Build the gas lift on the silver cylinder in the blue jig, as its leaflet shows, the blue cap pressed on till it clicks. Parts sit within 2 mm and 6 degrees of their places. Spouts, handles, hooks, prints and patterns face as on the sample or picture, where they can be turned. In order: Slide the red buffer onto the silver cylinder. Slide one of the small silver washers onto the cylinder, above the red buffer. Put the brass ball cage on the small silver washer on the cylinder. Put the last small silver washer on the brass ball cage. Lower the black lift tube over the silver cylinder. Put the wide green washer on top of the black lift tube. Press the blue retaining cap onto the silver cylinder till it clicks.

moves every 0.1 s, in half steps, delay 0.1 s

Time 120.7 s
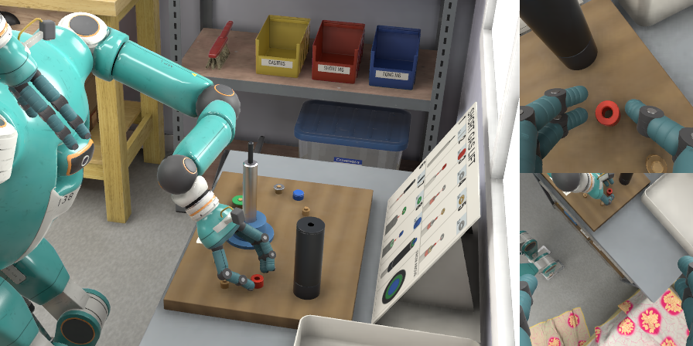C532 R429652526541590517561487422126t500425646i512574647m488574647e357653494 L505752563562573472439523424034t500526645i512475647m488475647e484711652

hold
Lt500498500i500503500m500503500
Lt500489500i500511500m500511500
Lt500497499i500503499m500503499
Lt500491498i500507498m500507498
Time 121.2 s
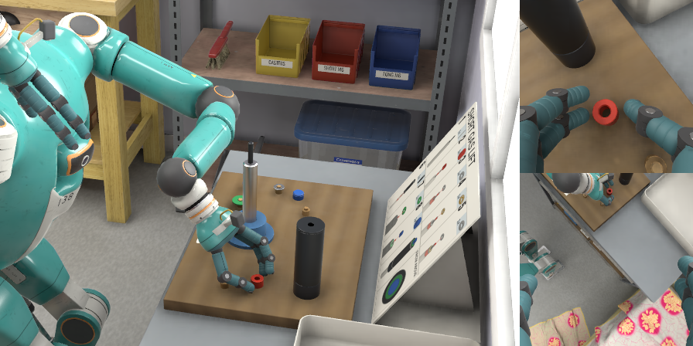C532 R429652526541590517561487422126t500425646i512574647m488574647e357653494 L505752563562573472439523424023t500521645i512481647m488481647e484711652

Lt500486495i500511496m500511496
Lt500485495i500512497m500512497
L500498500m500513497
L500480500i500505499m500515495
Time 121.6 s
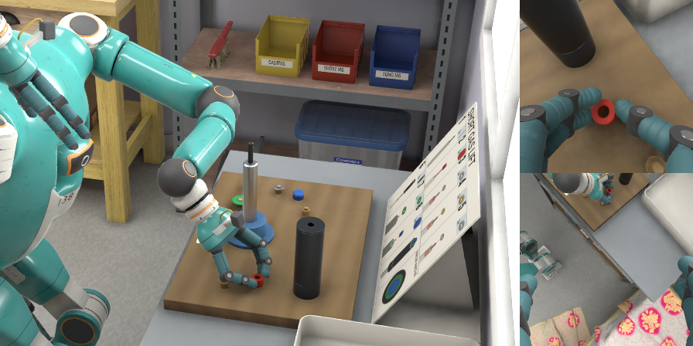C532 R429652526541590517561487422126t500425646i512574647m488574647e357653494 L505752563562573472439523424012t500514643i512491643m488481646e484711652

L500458500m500517494
L500432500i500502500m500518494
L500408500
L500396503
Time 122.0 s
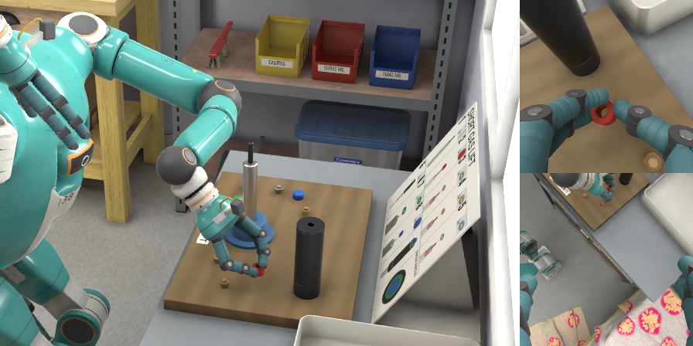C532 R429652526541590517561487422126t500425646i512574647m488574647e357653494 L505741563562573472439523424009t500514643i512495643m488481647e486703651

L498394507e513424499
L500394514e513420507
L498396524501500499500
L498404538
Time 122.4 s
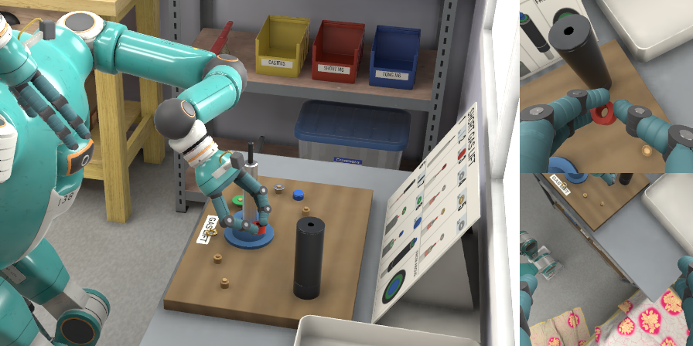C532 R429652526541590517561487422126t500425646i512574647m488574647e357653494 L505717566562573472439523424009t500514643i512495643m488481647e488687652

L499414551e512430544
L498428565e513438560
L496442578e509446571
L496460586e506452582
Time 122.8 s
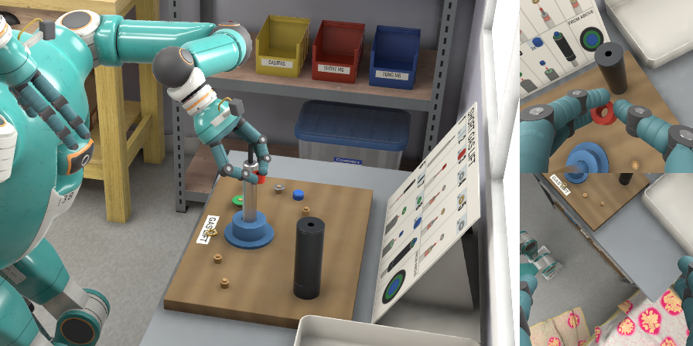C532 R429652526541590517561487422126t500425646i512574647m488574647e357653494 L504699578563573472439523424009t500514643i512495643m488481647e490674665

L496474586
L497488569
L499496551t500490497i500501500m500519493
L501500527
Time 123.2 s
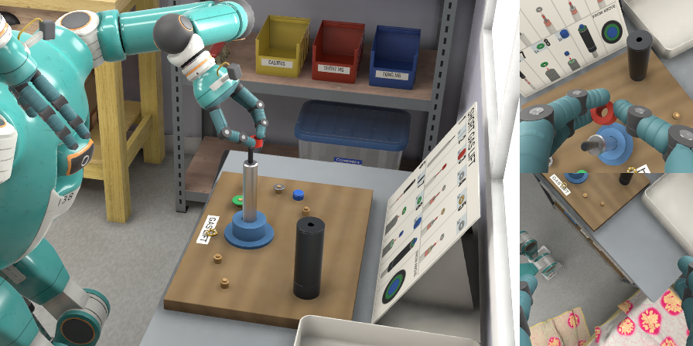C532 R429652526541590517561487422126t500425646i512574647m488574647e357653494 L503694595563573472439523424009t500514643i512495643m488481647e491671680

L500500508
hold
Lm500516494
Lt500491497i500498501m500515495
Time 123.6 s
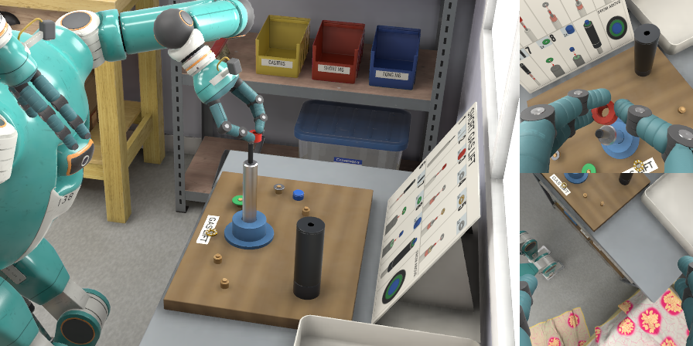C532 R429652526541590517561487422126t500425646i512574647m488574647e357653494 L503694597563573472439523424009t500515645i512496643m488482647e491671681

L495504510504500499500m500514495e498488510
L491508522507500496500t500492497i500498501e495472524
L491510525507500496500i500498501m500513496e495478521
L492514518506500497500t500493498e498494513
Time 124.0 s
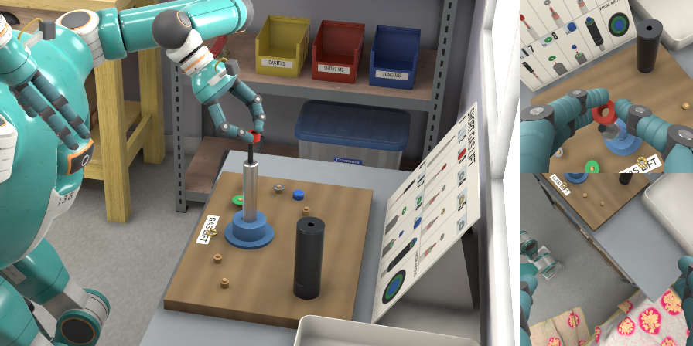C532 R429652526541590517561487422126t500425646i512574647m488574647e357653494 L501695600564573475440527425011t500516645i512494644m488482647e490667684

L495516510m500512496
L499516501t500494498i500498500
L500522500
L500526500t500495498i500498501m500510497
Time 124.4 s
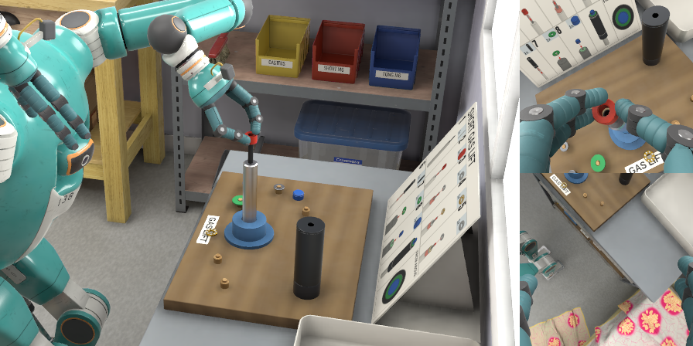C532 R429652526541590517561487422126t500425646i512574647m488574647e357653494 L501699602565573476440529426012t500516645i512492644m488482647e490669684

L500532500m500511496
L500536500t500493498m500512496
L500536500
L500530500i500501499
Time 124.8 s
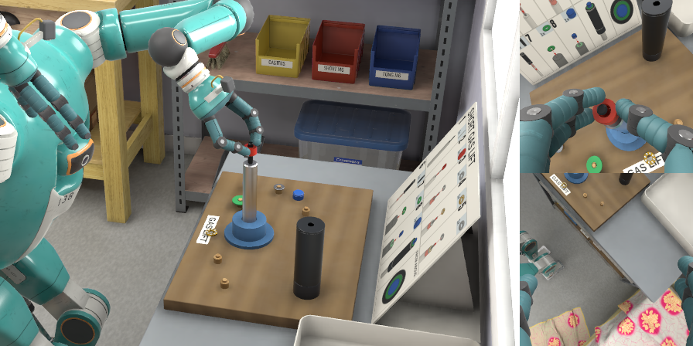C532 R429652526541590517561487422126t500425646i512574647m488574647e357653494 L500706602564573476440529426013t500517646i512491645m488483647e491673685

L500518500t500493497i500500499m500510496
Lt500494498i500499500m500509497
hold
Lt500493497i500501500m500512496
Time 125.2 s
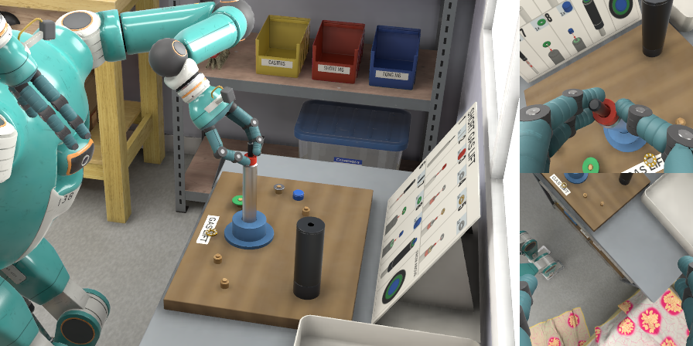C532 R429652526541590517561487422126t500425646i512574647m488574647e357653494 L500709602565573476440529426013t500516646i512490645m488482647e491674685

L500502500
Lt500500501i500494503m500504500
Lt500519506i500475507m500483505
Lt500535506i500451505m500467504
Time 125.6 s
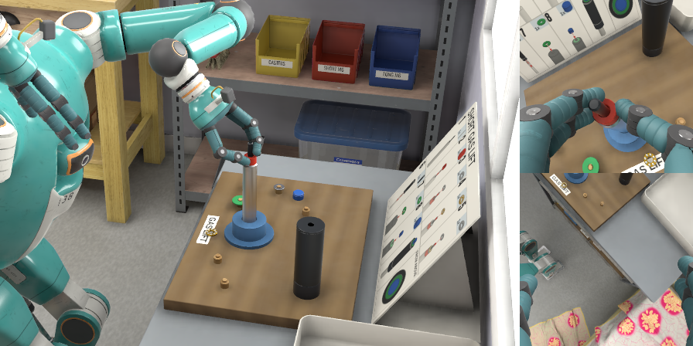C532 R429652526541590517561487422126t500425646i512574647m488574647e357653494 L500709602565573476440529426017t500518646i512487647m488481647e491675685

Lt500551499i500453502m500458502
Lt500537496i500468497m500460496
Lt500522495i500478495m500473495
Lt500510497
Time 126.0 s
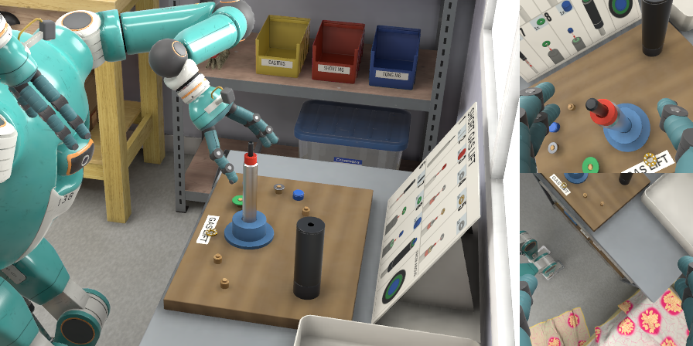C532 R429652526541590517561487422126t500425646i512574647m488574647e357653494 L500710602564573476440529426114t500567648i512437650m488435650e491675685

Lt500507498i500492497
L500498500t500500499i500500499m500501499
L494482503t500489499i500510499m500511499
L487464507i500511499
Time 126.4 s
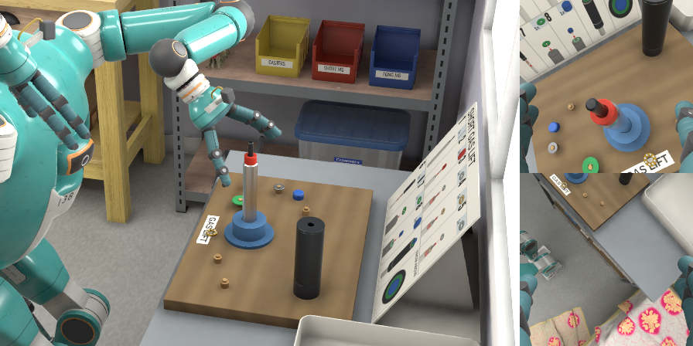C532 R429652526541590517561487422126t500425646i512574647m488574647e357653494 L500709602564573476440529426126t500573646i512429647m488429647e491674685

L481454515500498500500t500490499i500510499m500510499e493462504
L478456523500496503500t500492499i500511499m500511499e490448515
L486484532498488510500t500494500i500512500m500512500e488462525
L497518541497478517500t500494500i500512500m500512500e496500528
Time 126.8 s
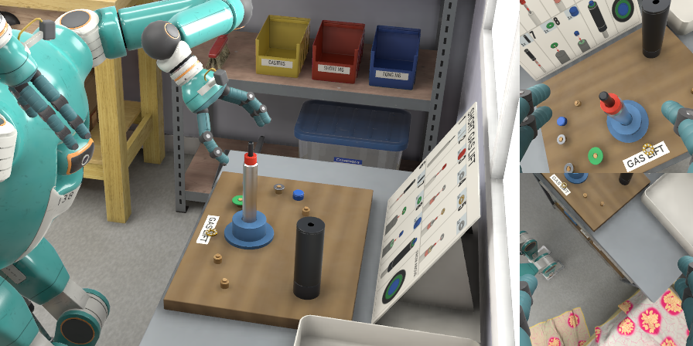C532 R429652526541590517561487422126t500425646i512574647m488574647e357653494 L496700606564573477441528424097t500559646i512444646m488444646e489665688

L503534541495472521500t500494500i500513496m500513496e501516524
L505534537495472521500t500493500i500512492m500512492e498508521
L506534536498472521500t500492500i500514485m500514486e492494524
L506536536497472523500t500491498i500512488m500512488e492500524
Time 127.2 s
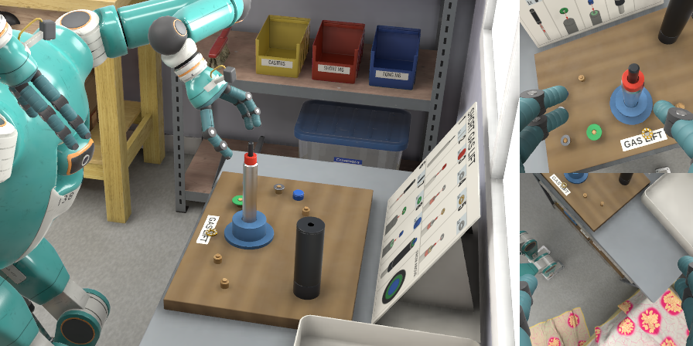C532 R429652526541590517561487422126t500425646i512574647m488574647e357653494 L496707615556582487455517413073t500551646i512461641m488461641e488667693

L505534534495470521500t500491494i500511493m500511493
L506534536495470521500t500490490i500503497m500503497
L506532536495472521500t500489487i500504499m500504499
L506534536497472523500t500489490
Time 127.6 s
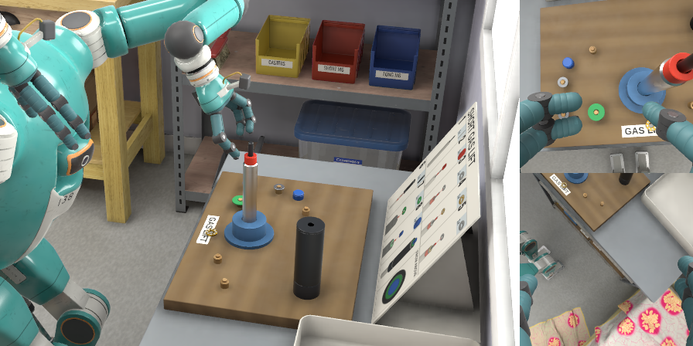C532 R429652526541590517561487422126t500425646i512574647m488574647e357653494 L497715623544590495473508404049t500538638i512473630m488472631e487670699

L506534536497472523500t500491494
L505536534495472521500t500496500i500501500m500501500
L505536534497472520500t500503503i500503499m500503499
L505536534497472520500t500501499i500500501m500501500
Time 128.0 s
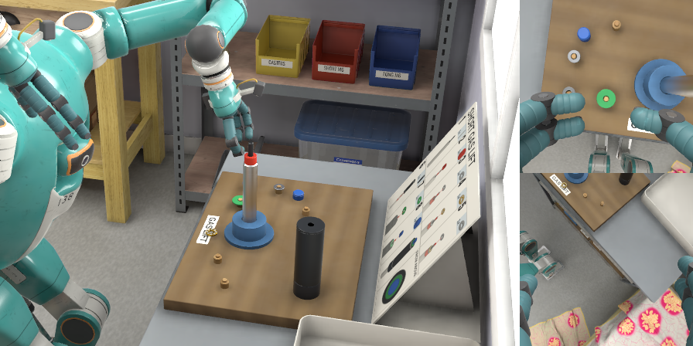C532 R429652526541590517561487422126t500425646i512574647m488574647e357653494 L498723631529596500494502400037t500529631i512475630m488474631e486675706

L506538533495472521500t500497498
L506538533495472521500i500499501
L505538531497472523500t500497499
L505540531497472520500
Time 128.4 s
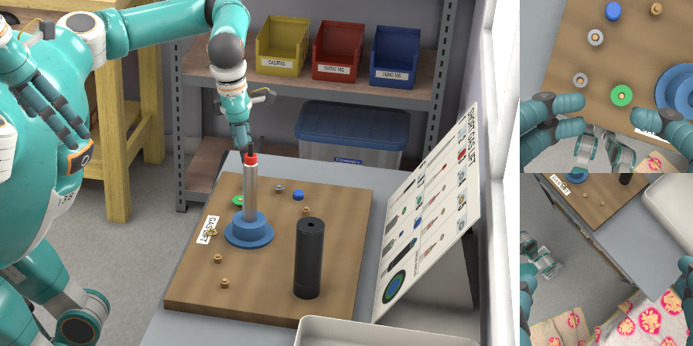C532 R429652526541590517561487422126t500425646i512574647m488574647e357653494 L498731639513599501516499401035t500527630i512475631m488475631e483680712

L506552533497476517500t500499500
L506562536497480514500
L504556527498488507500
L501542516500496503500
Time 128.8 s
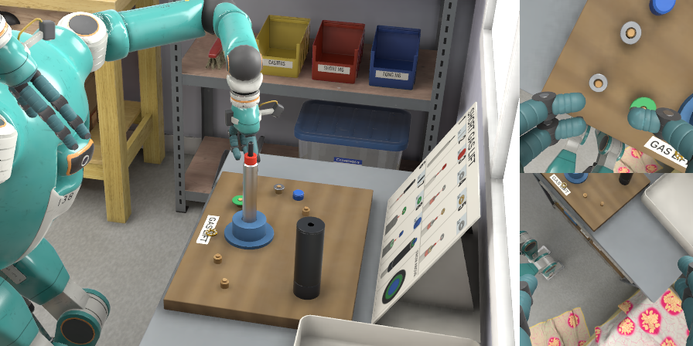C532 R429652526541590517561487422126t500425646i512574647m488574647e357653494 L499743646500600500533500405034t500526630i512475631m488475631e480686718

L500524506
hold
hold
hold
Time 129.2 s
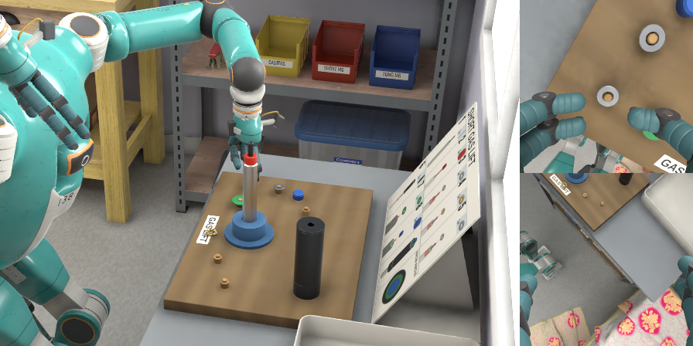C532 R429652526541590517561487422126t500425646i512574647m488574647e357653494 L499748647500600500533500406034t500526630i512475631m488475631e480687719

L503514497t500499500i500501500m500501500
L506528497t500497499i500503499m500503499
L504530499500502500500t500499499i500501499m500501499
L503524500t500496499i500504499m500503499
L500516500t500499500i500501500m500501500
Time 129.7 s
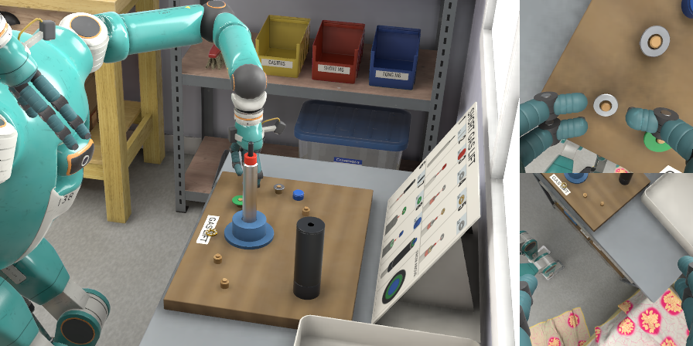C532 R429652526541590517561487422126t500425646i512574647m488574647e357653494 L500753647500600500532500405030t500524629i512477630m488477630e480690718

Lt500497499i500503499m500503500
Lt500501501i500499501m500499501
Lm500499501
Lt500497501i500503501m500503501
Lt500489500i500511500m500511500
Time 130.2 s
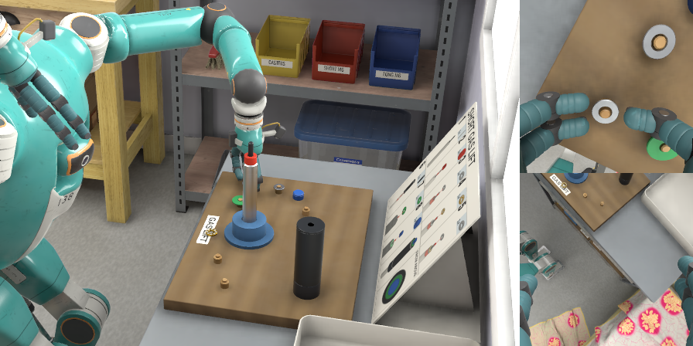C532 R429652526541590517561487422126t500425646i512574647m488574647e357653494 L500754647500600500532500405027t500523630i512478631m488479631e480690718

Lt500498499i500502499m500502499
Lt500499500i500503500m500502500
Lt500502500m500501500
Lt500499499i500504499m500504499
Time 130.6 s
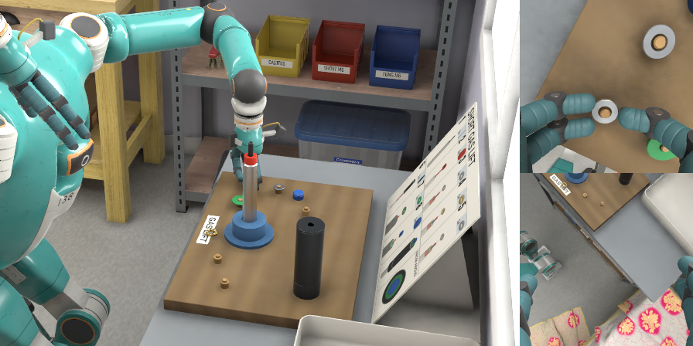C532 R429652526541590517561487422126t500425646i512574647m488574647e357653494 L500754647500600500532500405018t500518629i512484631m488484631e480690718

Lt500498500i500503500m500503500
Lt500495500i500504500m500504500
Lt500499500i500501500m500501500
Lt500498498i500502498m500502498
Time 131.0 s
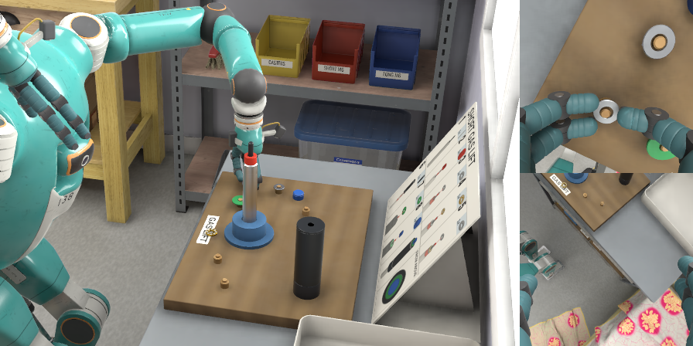C532 R429652526541590517561487422126t500425646i512574647m488574647e357653494 L500754647500600500532500405015t500517630i512486631m488485631e480690718

Lm500502498
Li500501499
Lt500498499
hold
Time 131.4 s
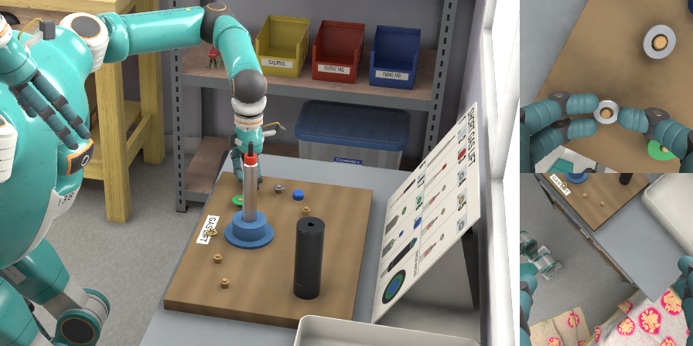C532 R429652526541590517561487422126t500425646i512574647m488574647e357653494 L500754647500600500532500405015t500518629i512486630m488485630e480690718

hold
L500498500
L500496500
L500490500
L500484500
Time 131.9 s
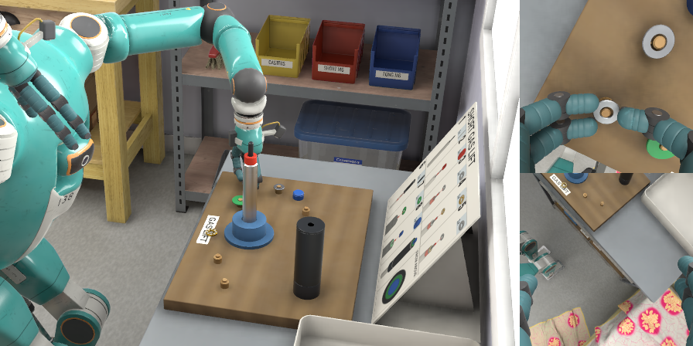C532 R429652526541590517561487422126t500425646i512574647m488574647e357653494 L500753647500600500532500405015t500518629i512486630m488485630e480690718

L500470500
L500456500
L500432500500496500500
L500412500500494500500
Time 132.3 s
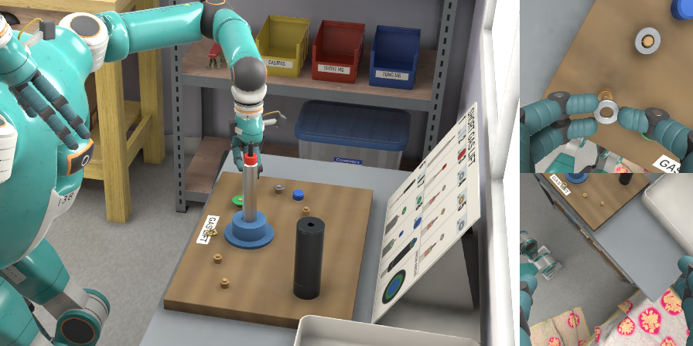C532 R429652526541590517561487422126t500425646i512574647m488574647e357653494 L500743647500600500533500406015t500518629i512486630m488485630e480685719

L497402497500492500500
L499400493500490500500
L500400483500488500500
L498402472500488500500
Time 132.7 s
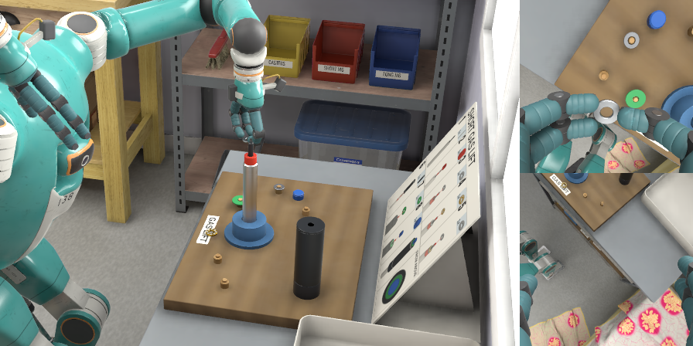C532 R429652526541590517561487422126t500425646i512574647m488574647e357653494 L500721645501600500540499408015t500518629i512486630m488485630e481676716

L498410458501488501500e515444452
L500418445501490501500e511434442
L499432432500490500500e510434435
L499448424500488500500e512450425
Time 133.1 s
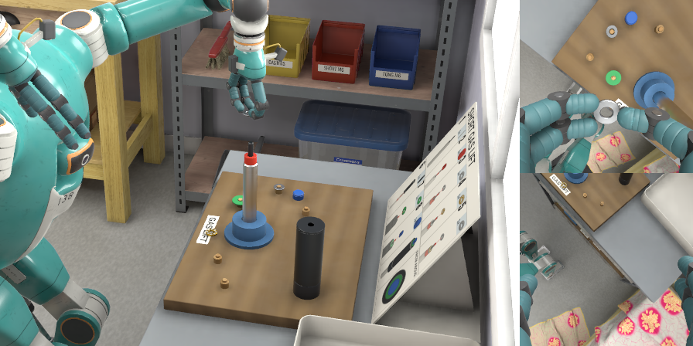C532 R429653526541590517561487422126t500425646i512574647m488574647e357653494 L500703633500600500548500412015t500518629i512486630m488485630e484663703

L501456417499488499500e512464420
L500474412500490500500e507464417
L501484411500492500500e501464417
L501488414499492499500e501478417
